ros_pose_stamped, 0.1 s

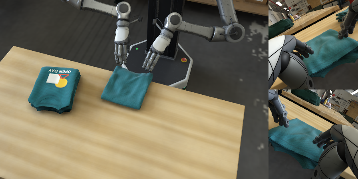R 544 -57 844, 29 22 -93, 95 6 31, 104, tips 9 -10 133, 25 113 135, 6 112 136, -12 114 131. L 545 67 845, 30 -23 -93, -95 6 -32, 104, tips 9 10 133, 25 -112 134, 7 -113 135, -12 -113 131. Base. Camera 1490 297 1908, -57 -19 -80, -31 95 0
right_pose: {position: {x: 0.5443, y: -0.0574, z: 0.8437}, orientation: {x: 0.661, y: 0.726, z: 0.184, w: 0.035}}
right_gripper: {position: 0.1037}
right_thumb: {thumb_x: 0.0087, thumb_y: -0.0103, thumb_z: 0.1329}
right_index: {index_x: 0.0249, index_y: 0.1127, index_z: 0.1347}
right_middle: {middle_x: 0.0063, middle_y: 0.1124, middle_z: 0.1355}
right_ring: {ring_x: -0.0117, ring_y: 0.1137, ring_z: 0.1309}
left_pose: {position: {x: 0.5455, y: 0.0673, z: 0.8451}, orientation: {x: -0.659, y: 0.728, z: -0.187, w: 0.036}}
left_gripper: {position: 0.1037}
left_thumb: {thumb_x: 0.0087, thumb_y: 0.0103, thumb_z: 0.1329}
left_index: {index_x: 0.0251, index_y: -0.1125, index_z: 0.1344}
left_middle: {middle_x: 0.0065, middle_y: -0.1125, middle_z: 0.1349}
left_ring: {ring_x: -0.0117, ring_y: -0.1130, ring_z: 0.1314}
base: {forward: 0.0000, left: 0.0000, turn_left: 0.000}

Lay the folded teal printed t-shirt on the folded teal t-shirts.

right_pose: {position: {x: 0.5384, y: -0.0569, z: 0.8357}, orientation: {x: 0.650, y: 0.722, z: 0.226, w: 0.073}}
right_thumb: {thumb_x: 0.0091, thumb_y: -0.0104, thumb_z: 0.1330}
right_index: {index_x: 0.0248, index_y: 0.1128, index_z: 0.1351}
right_middle: {middle_x: 0.0063, middle_y: 0.1129, middle_z: 0.1354}
right_ring: {ring_x: -0.0118, ring_y: 0.1136, ring_z: 0.1310}
left_pose: {position: {x: 0.5398, y: 0.0663, z: 0.8371}, orientation: {x: -0.648, y: 0.723, z: -0.229, w: 0.068}}
left_thumb: {thumb_x: 0.0091, thumb_y: 0.0104, thumb_z: 0.1330}
left_index: {index_x: 0.0251, index_y: -0.1128, index_z: 0.1355}
base: {forward: -0.0002, left: 0.0000, turn_left: 0.000}
